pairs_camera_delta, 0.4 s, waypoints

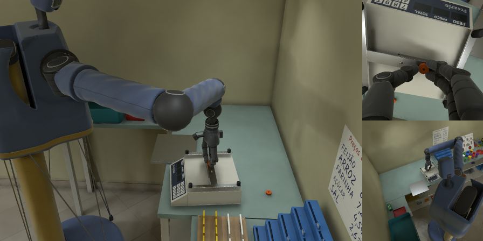R 134 183 1551, 1 87 49, -19 -48 86, 15, tips 0 -20 176, 15 18 177, -15 18 177. Base. Camera 1048, -1 -87 -49

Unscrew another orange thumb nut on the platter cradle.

position x=+1 y=-1 z=+1 rotation rx=-0.3 ry=-37.0 rz=-20.6 grip=-15 thumb thumb_x=+0 thumb_y=+16 thumb_z=-6 index index_x=+0 index_y=-12 index_z=-4 middle middle_x=+0 middle_y=-11 middle_z=-4 | base forward=+0 left=+0 turn_left=+0.0
